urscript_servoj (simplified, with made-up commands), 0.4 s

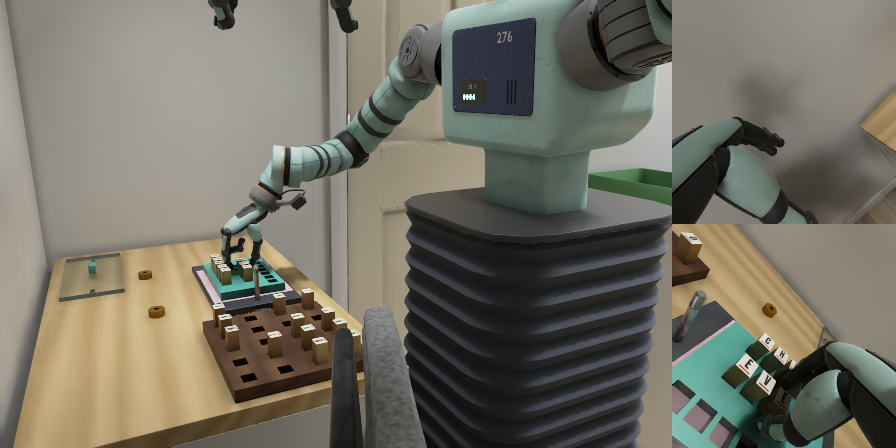R joints 13 49 -31 117 41 -81 73, 425 -263 28, 0 0 -100, 100 -4 0, 16, tips 13 20 104, 13 60 105, 6 37 58. L joints 89 82 -59 110 109 -95 80, 498 266 402, 0 0 -100, -100 0 0, 81, tips 13 10 103, 18 -89 104, 3 -90 105. Torso joints 308. Base. Camera 638 671 350, -39 -89 -25, -92 40 -1
right: servoj([0.2226, 0.8580, -0.5366, 2.0385, 0.7235, -1.4091, 1.2828])
right: rq_move(205)
right: set_thumb([0.013, 0.020, 0.104])
right: set_index([0.013, 0.060, 0.105])
right: set_middle([0.006, 0.037, 0.058])
left: servoj([1.5617, 1.4278, -1.0361, 1.9232, 1.9110, -1.6529, 1.3965])
left: rq_move(0)
left: set_thumb([0.013, 0.010, 0.103])
left: set_index([0.018, -0.089, 0.104])
left: set_middle([0.003, -0.090, 0.105])
set_torso([0.308])
set_base([0.000, 0.000, 0.0000])

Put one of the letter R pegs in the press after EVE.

right: servoj([0.2328, 0.8684, -0.5241, 2.0612, 0.7564, -1.4427, 1.2940])
right: rq_move(203)
right: set_middle([0.006, 0.037, 0.062])
